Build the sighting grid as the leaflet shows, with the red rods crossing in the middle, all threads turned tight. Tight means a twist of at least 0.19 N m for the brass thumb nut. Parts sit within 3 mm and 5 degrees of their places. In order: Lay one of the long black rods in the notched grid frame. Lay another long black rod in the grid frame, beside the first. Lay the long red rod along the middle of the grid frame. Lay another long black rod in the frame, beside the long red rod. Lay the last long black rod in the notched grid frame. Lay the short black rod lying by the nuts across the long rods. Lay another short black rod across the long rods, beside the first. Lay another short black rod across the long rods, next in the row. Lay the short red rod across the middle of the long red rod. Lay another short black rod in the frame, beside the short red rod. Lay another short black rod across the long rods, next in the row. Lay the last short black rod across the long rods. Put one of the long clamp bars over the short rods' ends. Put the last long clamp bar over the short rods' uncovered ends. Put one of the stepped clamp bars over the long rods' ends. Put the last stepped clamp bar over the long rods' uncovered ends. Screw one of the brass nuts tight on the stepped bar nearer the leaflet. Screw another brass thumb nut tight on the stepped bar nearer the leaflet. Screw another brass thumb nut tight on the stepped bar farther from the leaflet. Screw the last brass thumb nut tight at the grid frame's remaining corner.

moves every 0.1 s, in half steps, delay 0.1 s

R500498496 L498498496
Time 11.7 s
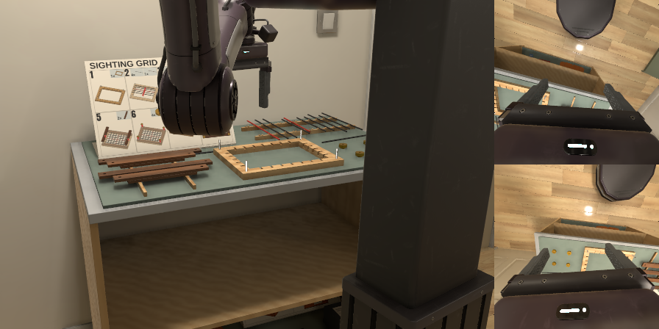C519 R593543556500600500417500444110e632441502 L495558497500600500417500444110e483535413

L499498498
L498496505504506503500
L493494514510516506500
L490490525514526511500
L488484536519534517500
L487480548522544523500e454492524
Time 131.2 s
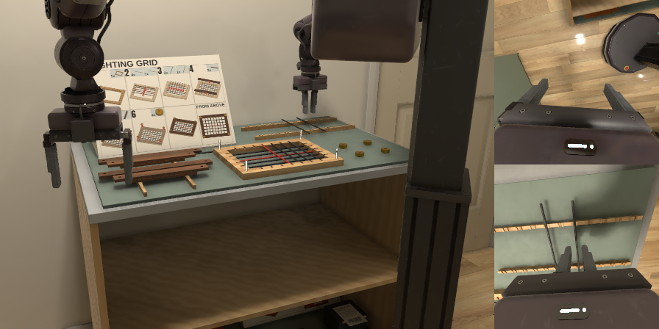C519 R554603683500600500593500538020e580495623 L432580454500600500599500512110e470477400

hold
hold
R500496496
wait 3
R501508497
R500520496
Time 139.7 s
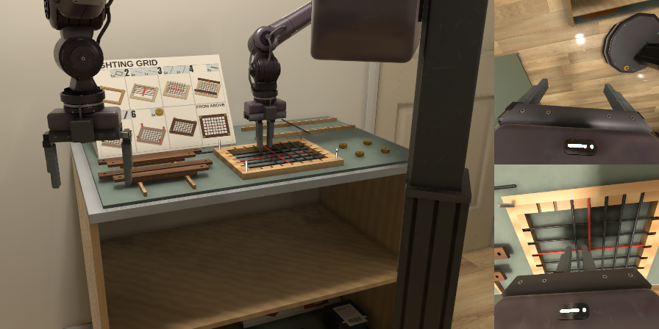C519 R512604594500600500593500538019e570500623 L432581454500600500599500512110e470477400

R520462557
R529482579
R534494595
R537498602
R535498603
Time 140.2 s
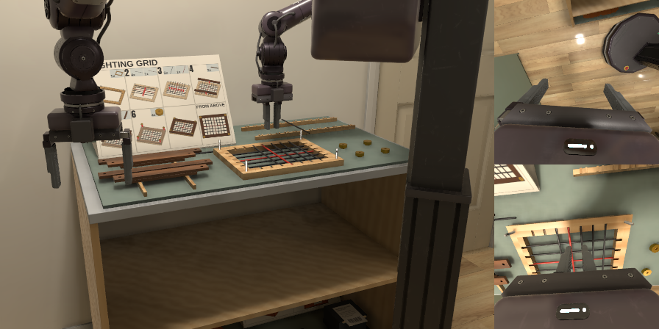C519 R518597614500600500593500538019e582493623 L432580454500600500599500512110e470477400

R534500601
R536500600
R536498600
R536498600
R534498601
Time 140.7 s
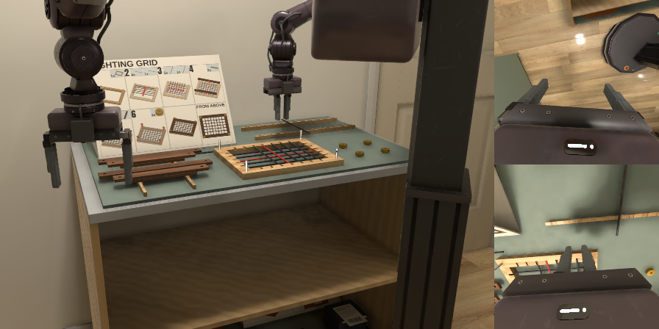C519 R528597642500600500593500538019e589490622 L432580454500600500599500512110e470477400

R534498601
R535498598
R534500597
R530504583e457514507
R524510566
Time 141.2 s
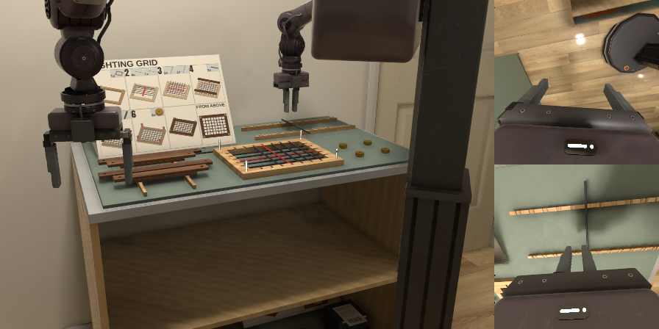C519 R537598669500600499593500538019e584492623 L432580454500600500599500512110e470477400

R512516539
R508522512
R503514501
R502504499
hold
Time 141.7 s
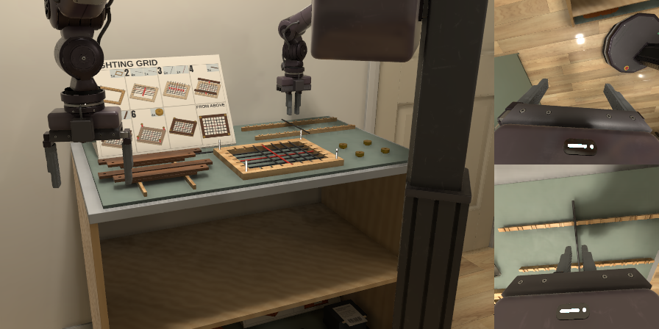C519 R539602677500600500593500538019e577496623 L432580454500600500599500512110e470476400

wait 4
R500496496
hold
hold
hold
R503508496
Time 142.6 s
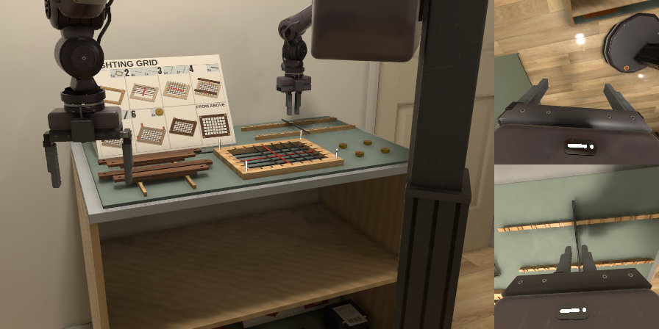C519 R539602677500600500593500538019e577496623 L432580454500600500599500512110e470476400

R502520495
R502532495
R500538496
R501534497
R501522497
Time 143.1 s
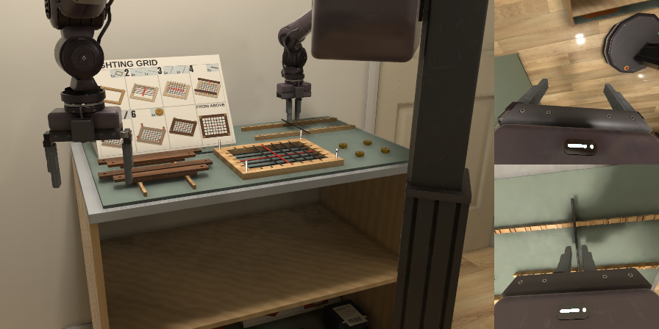C519 R539609676500600500593500538019e574499623 L432580454500600500599500512110e470476400

R501510497
hold
hold
R503496496500500500481
hold
hold
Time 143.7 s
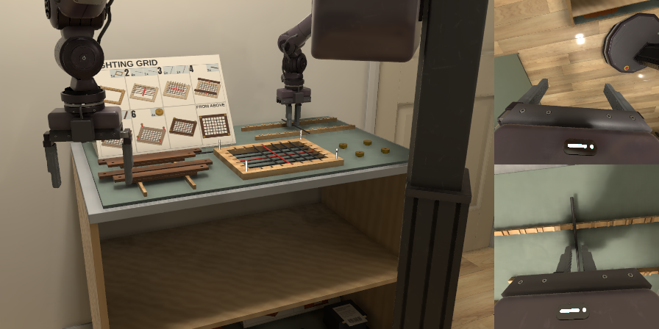C519 R539613676500600500593500538019e572501623 L432580454500600500599500512110e470476400

hold
hold
hold
hold
hold
R501486497
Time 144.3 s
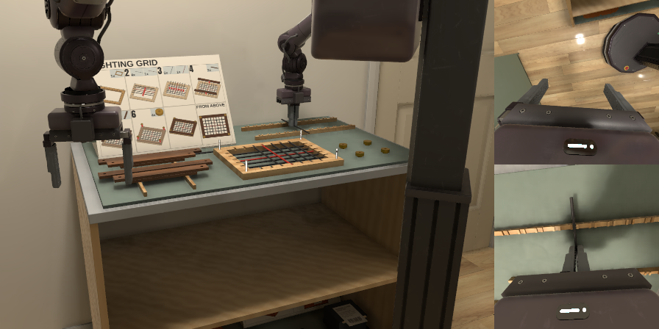C519 R539612676500600500593500538004e572501623 L432580454500600500599500512110e470476400

R501470497
R501446497
R498428492
R493432475
R485450454
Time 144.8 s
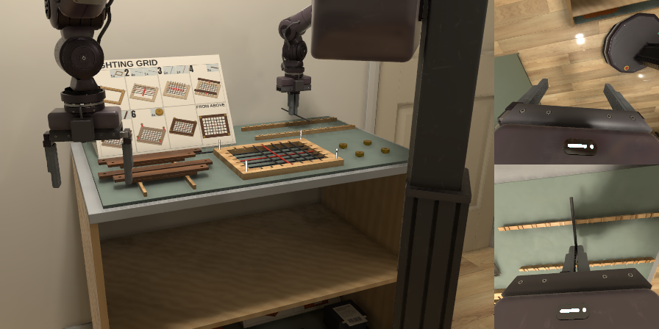C519 R539600676500600500593500537004e578495623 L432580454500600500599500512110e470476400

R474472430
R465490412
R463498402
R462498401
R462498401
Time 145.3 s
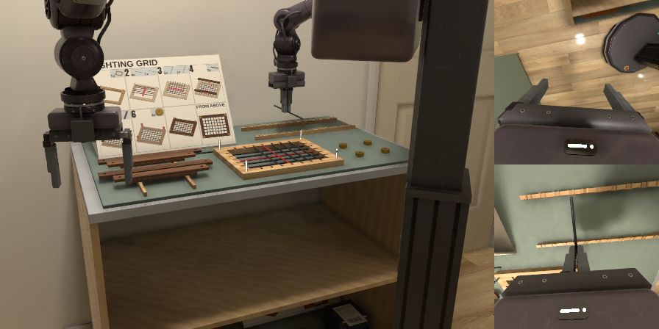C519 R530595655500600500593500538004e587490622 L432580454500600500599500512110e470476400

R463498402
R462498401
R462500401
R460500402
R461498403e461508507
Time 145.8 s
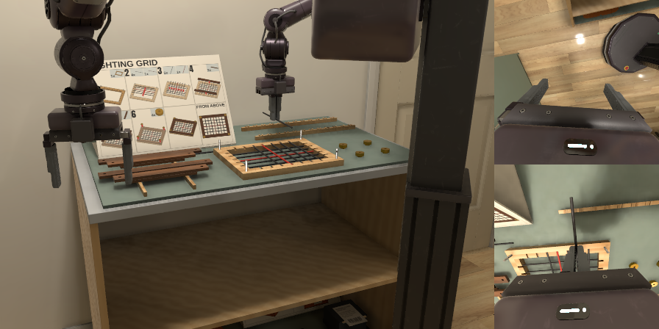C519 R520596628500600500593500538004e586491623 L432580454500600500599500512110e470476400

R463498402e454510506
R461498403
R465500402
R465500406
R471512423
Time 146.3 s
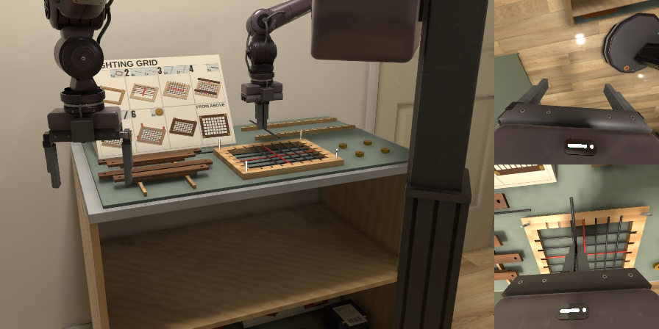C519 R509596601500600500593500538004e574495624 L432580454500600500599500512110e470476400

R478526444
R490530469
R498526490
R501516497
R504506498
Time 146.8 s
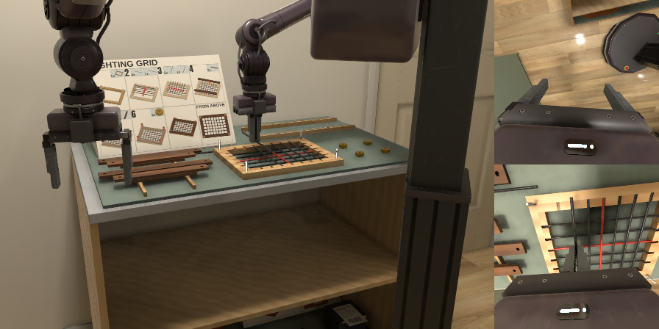C519 R504602591500600500593500538004e564501623 L432581453500600500599500512110e470476400

hold
hold
hold
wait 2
R502500504
hold
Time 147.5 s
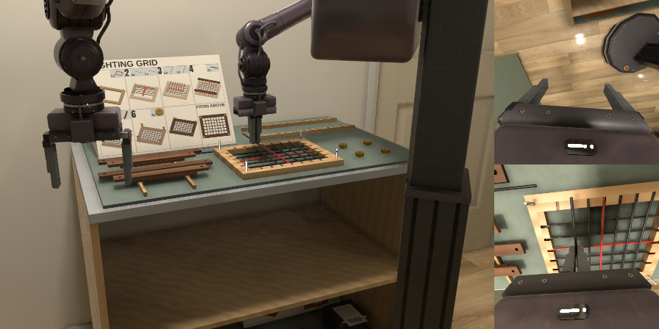C519 R505602591500600500593500538004e564501622 L432581453500600500599500512110e470476400

hold
hold
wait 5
R503508496
R505520496497500499500
R504528494
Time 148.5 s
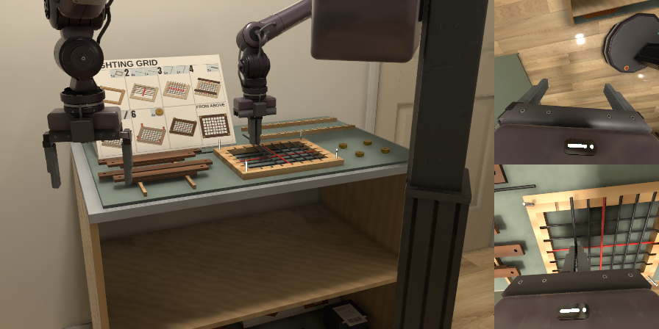C519 R505604591500600500593500537004e564502622 L432581453500600500599500512110e470476400

R504530494496500497500
R502526495497500499500
R502520499
R503512501
R501508502
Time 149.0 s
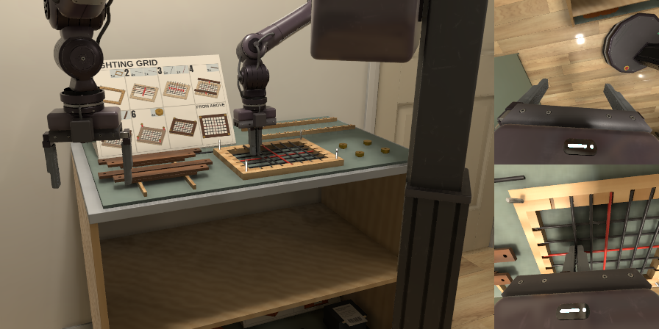C519 R505611590501600497593500538004e562505621 L432581454500600500599500512110e470476400

R501506502503500501500
R500506500505500502515
R502504499
hold
hold
